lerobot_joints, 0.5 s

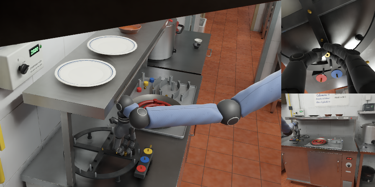R joints 46 10 -12 54 60 -108 86, 976 -382 73, 0 1 -100, -80 -60 0, 0, tips 0 -13 175, 15 -4 172, -15 14 178. Torso joints 938. Base. Camera 1214 727 1070, -23 -83 -51, -97 23 5
{"j1.pos": 46.4, "j2.pos": 9.7, "j3.pos": -11.8, "j4.pos": 53.9, "j5.pos": 60.3, "j6.pos": -107.7, "j7.pos": 85.5, "grip.pos": 0, "thumb_x.pos": 0.0, "thumb_y.pos": -13.4, "thumb_z.pos": 174.8, "index_x.pos": 15.2, "index_y.pos": -3.9, "index_z.pos": 172.0, "middle_x.pos": -15.2, "middle_y.pos": 13.7, "middle_z.pos": 177.7, "t1.pos": 937.6, "forward.pos": 0.0, "left.pos": 0.0, "turn_left.pos": 0.0}

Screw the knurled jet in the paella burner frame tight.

{"j1.pos": 46.3, "j2.pos": 9.7, "j3.pos": -11.9, "j4.pos": 54.0, "j5.pos": 60.3, "j6.pos": -108.0, "j7.pos": 85.6, "grip.pos": 4, "thumb_x.pos": 0.0, "thumb_y.pos": -20.2, "thumb_z.pos": 175.0, "index_x.pos": 15.2, "index_y.pos": 5.7, "index_z.pos": 173.6, "middle_x.pos": -15.2, "middle_y.pos": 20.3, "middle_z.pos": 177.7, "t1.pos": 937.6, "forward.pos": 0.0, "left.pos": 0.0, "turn_left.pos": 0.0}
